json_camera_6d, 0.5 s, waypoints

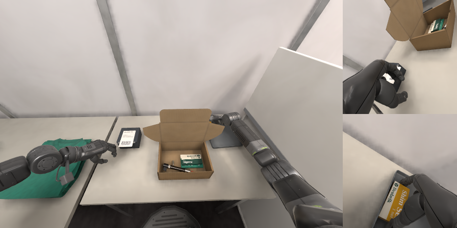R 276 90 826, -16 71 69, -4 -70 71, 96, tips 15 -12 123, 23 105 124, 6 107 125, -10 40 66, -22 39 59. L -295 207 545, 12 64 76, -67 62 -42, 26, tips 15 -26 124, 24 -67 125, 6 -67 125, -10 -40 66, -22 -39 59. Base. Camera 644, 0 -74 -68
{"right": {"position": [0.276, 0.090, 0.826], "rotation": [-0.987, -0.086, -0.137, -0.038, -0.700, 0.714], "gripper": 0.096, "thumb": [0.015, -0.012, 0.123], "index": [0.023, 0.105, 0.124], "middle": [0.006, 0.107, 0.125], "ring": [-0.010, 0.040, 0.066], "little": [-0.022, 0.039, 0.059]}, "left": {"position": [-0.295, 0.207, 0.545], "rotation": [0.735, 0.461, -0.497, -0.668, 0.618, -0.415], "gripper": 0.026, "thumb": [0.015, -0.026, 0.124], "index": [0.024, -0.067, 0.125], "middle": [0.006, -0.067, 0.125], "ring": [-0.010, -0.040, 0.066], "little": [-0.022, -0.039, 0.059]}, "base": [0.000, 0.000, 0.000]}

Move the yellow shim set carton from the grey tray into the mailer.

{"right": {"position": [0.276, 0.091, 0.827], "rotation": [-0.987, -0.087, -0.137, -0.038, -0.697, 0.716], "gripper": 0.082, "thumb": [0.016, 0.004, 0.127], "index": [0.023, 0.097, 0.127], "middle": [0.007, 0.099, 0.126], "ring": [-0.010, 0.040, 0.063], "little": [-0.021, 0.039, 0.056]}, "left": {"position": [-0.295, 0.207, 0.545], "rotation": [0.735, 0.461, -0.497, -0.668, 0.618, -0.414], "gripper": 0.026, "thumb": [0.015, -0.026, 0.124], "index": [0.024, -0.067, 0.126], "middle": [0.006, -0.067, 0.125], "ring": [-0.010, -0.041, 0.066], "little": [-0.021, -0.039, 0.059]}, "base": [-0.001, 0.000, 0.000]}
